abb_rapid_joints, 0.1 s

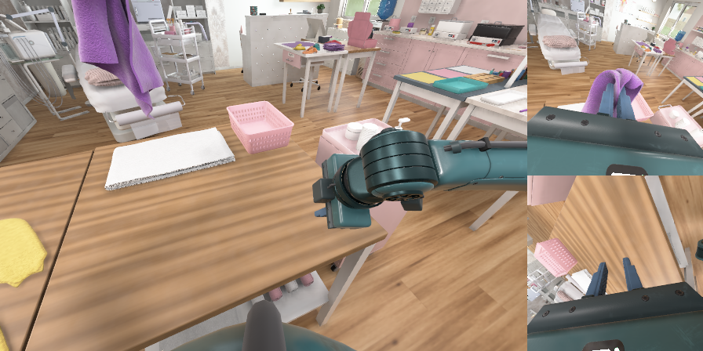R joints 94 47 -88 137 64 -84 0, 399 -113 967, 51 13 -85, -86 0 -52, 28. L joints 139 53 -103 99 65 -61 -124, 580 276 1335, 97 2 -25, 3 -100 2, 8. Torso joints 343. Base. Head 0 40. Camera 114 0 1280, 77 0 -64, 0 -100 0
T_ROB_R: MoveAbsJ [94.4,46.7,-88.3,137.3,64.5,-83.7,-0.1], vmax, fine, tool0;
T_ROB_R: g_MoveTo 28.4;
T_ROB_L: MoveAbsJ [138.9,53.5,-102.8,99.0,65.1,-60.9,-124.2], vmax, fine, tool0;
T_ROB_L: g_MoveTo 7.6;
Set_torso [342.7];
Set_base [0.0,0.0,0.0];
Set_head [0.1,40.1];

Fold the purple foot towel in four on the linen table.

T_ROB_L: MoveAbsJ [138.4,49.7,-101.1,99.0,67.1,-59.9,-123.5], vmax, fine, tool0;
T_ROB_L: g_MoveTo 6.1;
Set_base [-0.1,0.0,0.0];
